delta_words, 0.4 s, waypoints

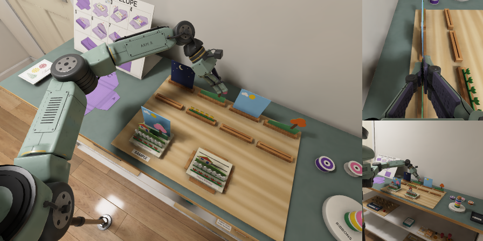R 189 485 465, 67 65 -36, -47 0 -88, 2. Base. Camera 583, 5 84 53, 100 -6 0

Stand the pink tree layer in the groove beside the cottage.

R up 4 tipaway 0 close 2
